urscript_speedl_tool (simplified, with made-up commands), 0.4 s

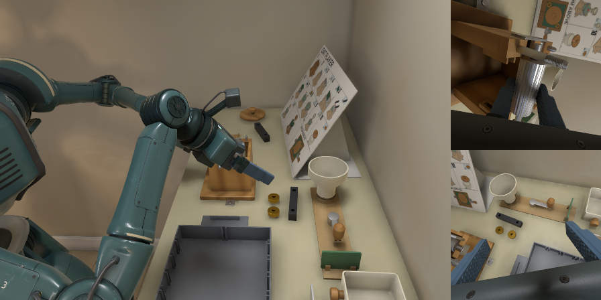R 20 380 573, 65 70 29, 40 1 -92, 110. L -43 493 822, 83 56 -9, 55 -83 -7, 31. Base. Camera 618, -4 52 85, 100 8 0

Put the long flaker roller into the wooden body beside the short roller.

right: speedl(in_tool([0.000, 0.000, 0.000, 0.00, 0.00, 0.00]), a=5)
right: rq_move(0)
left: speedl(in_tool([-0.002, -0.025, 0.017, 0.00, 0.00, 0.00]), a=5)
left: rq_move(253)
set_base([0.000, 0.000, 0.000])
